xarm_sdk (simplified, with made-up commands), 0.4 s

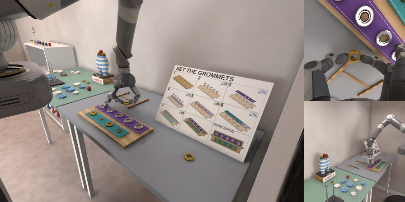R 521 158 53, 1 0 -100, -73 69 0, 29, tips 0 -28 158, 30 106 171, 0 24 159, -30 105 171. Camera 108 -553 435, 59 70 -41, 77 -64 1
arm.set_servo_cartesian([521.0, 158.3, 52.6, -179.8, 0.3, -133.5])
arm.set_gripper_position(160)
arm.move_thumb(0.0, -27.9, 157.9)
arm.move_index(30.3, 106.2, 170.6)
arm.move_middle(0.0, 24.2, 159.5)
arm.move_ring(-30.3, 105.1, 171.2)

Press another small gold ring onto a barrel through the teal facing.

arm.set_servo_cartesian([444.0, 145.8, 52.6, -179.7, 0.0, -127.3])
arm.set_gripper_position(78)
arm.move_thumb(0.0, -25.7, 157.2)
arm.move_index(30.3, 106.4, 170.5)
arm.move_middle(0.0, 21.6, 158.7)
arm.move_ring(-30.3, 105.0, 171.3)
